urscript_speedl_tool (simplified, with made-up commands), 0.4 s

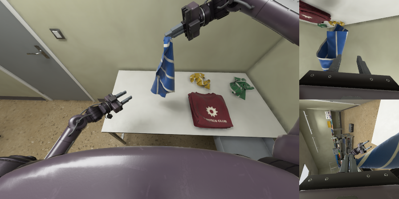R 79 211 455, -89 43 -16, 42 90 7, 3. L -139 510 356, 69 17 70, -71 0 70, 45. Base. Head 0 57. Camera 1636, 0 84 54, 100 0 0

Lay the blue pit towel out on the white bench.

right: speedl(in_tool([0.000, 0.000, 0.000, 0.00, 0.00, 0.00]), a=5)
right: rq_move(254)
left: speedl(in_tool([-0.007, -0.011, 0.013, -0.04, 0.00, -0.01]), a=5)
left: rq_move(159)
set_base([0.000, 0.000, 0.000])
set_head([0.00, 0.00])
